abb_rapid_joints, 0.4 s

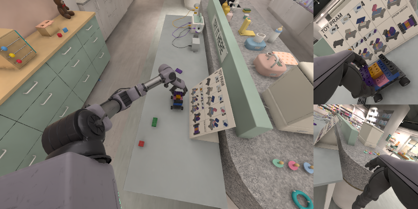R joints -33 81 136 31 -29 52, 413 -301 191, 11 24 -96, 94 30 18, 96, tips 15 -12 123, 26 105 124, 5 106 125, -16 106 122, -40 102 103. L joints 17 44 82 64 -69 -34, 536 504 90, 2 -3 -100, -89 45 -3, 57, tips 15 -11 124, 24 -83 125, 5 -83 125, -12 -43 55, -28 -40 51. Torso joints 520. Base. Head 68 57. Camera 187 65 770, 20 50 -84, 93 -37 0
T_ROB_R: MoveAbsJ [-33.1,81.2,136.2,31.4,-29.4,52.3], vmax, fine, tool0;
T_ROB_R: g_MoveTo 96.0;
T_ROB_R: Set_thumb [15.0,-12.1,123.1];
T_ROB_R: Set_index [25.9,105.4,124.4];
T_ROB_R: Set_middle [5.0,106.3,125.3];
T_ROB_R: Set_ring [-16.1,106.2,121.7];
T_ROB_R: Set_little [-39.7,102.0,103.2];
T_ROB_L: MoveAbsJ [17.0,43.8,82.5,64.0,-69.4,-33.7], vmax, fine, tool0;
T_ROB_L: g_MoveTo 57.4;
T_ROB_L: Set_thumb [15.1,-10.7,124.1];
T_ROB_L: Set_index [23.8,-83.2,125.4];
T_ROB_L: Set_middle [5.0,-83.1,124.7];
T_ROB_L: Set_ring [-11.8,-43.1,55.3];
T_ROB_L: Set_little [-27.7,-39.8,51.3];
Set_torso [519.8];
Set_base [0.0,0.0,0.0];
Set_head [68.2,57.2];

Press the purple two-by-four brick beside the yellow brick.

T_ROB_L: MoveAbsJ [16.0,43.6,82.5,63.9,-69.3,-33.7], vmax, fine, tool0;
T_ROB_L: g_MoveTo 42.7;
T_ROB_L: Set_thumb [17.6,-43.4,118.2];
T_ROB_L: Set_index [22.8,-65.6,123.5];
T_ROB_L: Set_middle [5.0,-65.8,121.3];
T_ROB_L: Set_ring [-11.7,-43.2,55.2];
T_ROB_L: Set_little [-27.5,-39.9,51.3];
